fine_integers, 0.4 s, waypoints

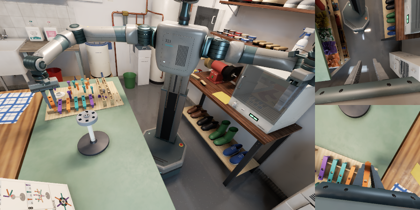R 589 -590 1012, 1 0 -100, 87 -49 1, 21. L 362 552 1272, -1 1 -100, -70 71 1, 44. Base. Camera 1021 192 1595, -76 -23 -60, -36 93 10
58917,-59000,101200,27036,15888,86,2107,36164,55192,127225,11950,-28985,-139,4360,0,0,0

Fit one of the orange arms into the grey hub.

62358,-43699,109267,23268,21114,12,1278,36193,55216,127243,11950,-28988,-124,4360,1,1,-2
